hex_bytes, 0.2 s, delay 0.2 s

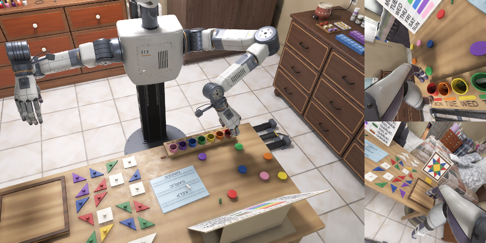R -531 747 798, 0 100 0, 27 0 -96, 96, tips 15 -12 123, 21 106 124, 4 106 125, -13 107 122, -28 104 102. L 221 949 898, 15 93 35, -65 -18 74, 46, tips 15 -16 124, 23 -77 125, 6 -77 126, -10 -40 66, -21 -39 60. Base. Camera 1025, 1 71 71, 100 -1 0

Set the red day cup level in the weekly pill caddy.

8008008008008008000008008008008008008008008008008008008008008008008027FB8458107F87F7848800800800800800800800800800800800800800800800800800800
